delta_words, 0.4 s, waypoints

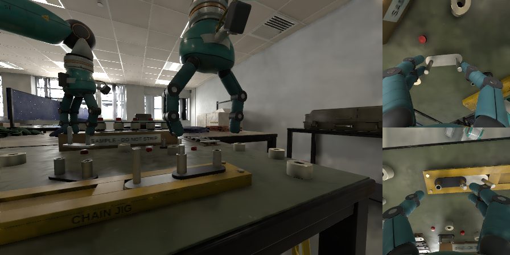R 26 6 217, 0 100 0, -93 0 -37, 87, tips 0 -53 145, 12 52 147, -12 52 146. L -290 19 358, 0 100 1, 92 1 -40, 68, tips 0 37 146, 12 -50 147, -12 -47 146. Base. Camera 101, 0 5 100, 100 0 0

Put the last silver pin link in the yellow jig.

R right 0 close 1t500500500i500500500m500500500 L up 2 tipaway 0 close 15t500489498m500513500 B501498503
